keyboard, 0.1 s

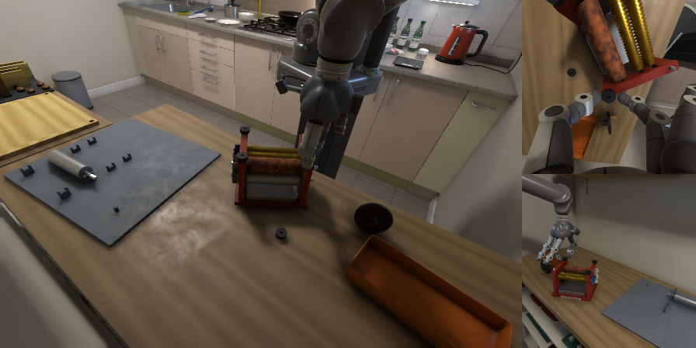R 137 319 451, 0 100 0, 47 0 88, 30, tips 0 -27 176, 30 124 158, 0 26 178, -30 122 159. Base. Camera 480, 4 65 76, 100 -7 0

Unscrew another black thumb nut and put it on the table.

> x7 thumb 0 2 0 middle 0 -2 0
